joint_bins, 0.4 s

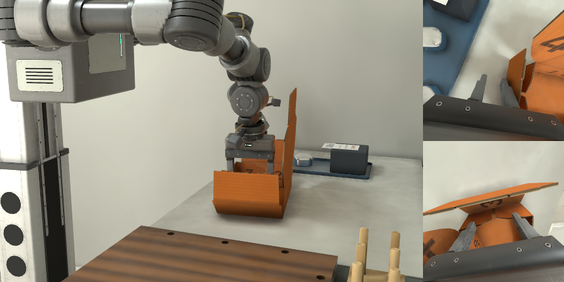R joints 91 11 -113 91 -61 2 81, 518 -67 82, 1 11 -99, -100 1 -1, 80. L joints 92 39 -123 117 -50 -40 -21, 533 267 82, 50 0 -87, -1 -100 0, 30. Torso joints 775. Base. Camera 679 -1144 410, -23 95 -20, 97 23 0

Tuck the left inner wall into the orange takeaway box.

128 128 128 128 128 128 128 186 133 101 135 131 101 131 169 70 128 128 128 128
